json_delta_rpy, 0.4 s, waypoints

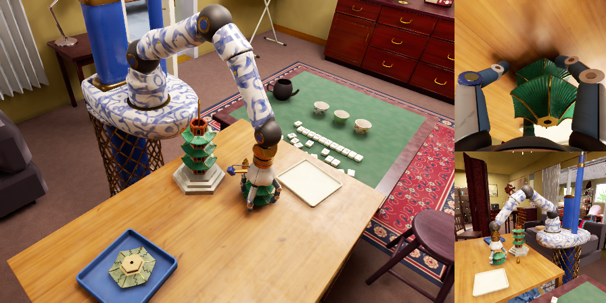R 586 12 16, 1 -5 -100, -28 96 -5, 89, tips 0 -47 147, 51 23 147, -50 23 147. Base. Camera 930 -557 757, -49 59 -64, 73 68 5

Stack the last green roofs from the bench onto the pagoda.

{"arm": {"position": {"x": -0.9, "y": 1.0, "z": 16.2}, "rotation": {"roll": 0.2, "pitch": 0.1, "yaw": 0.3}, "grip": 0.52, "thumb": {"thumb_x": 0.0, "thumb_y": 0.2, "thumb_z": 0.0}, "index": {"index_x": -16.1, "index_y": -3.2, "index_z": -0.3}, "middle": {"middle_x": 15.9, "middle_y": -3.3, "middle_z": -0.4}}}
